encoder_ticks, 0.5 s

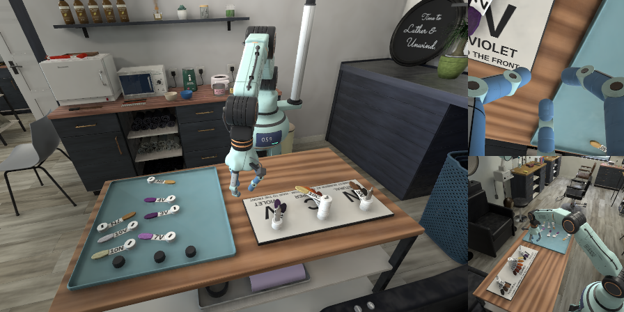R joints 25 49 63 1 64 75, 576 -273 116, -1 -1 -100, -18 -98 2, 37, tips 0 -27 146, 23 14 146, -23 13 146. Torso joints 309. Base. Camera 1094 -394 567, -83 16 -53, 21 98 -3
2330,2605,2763,2063,2773,2902,37,0,-27,146,23,14,146,-23,13,146,309,0,0,2048

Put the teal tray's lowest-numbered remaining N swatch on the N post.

2442,2723,2614,2080,2802,2837,37,0,-26,146,22,14,146,-23,13,146,309,0,0,2048
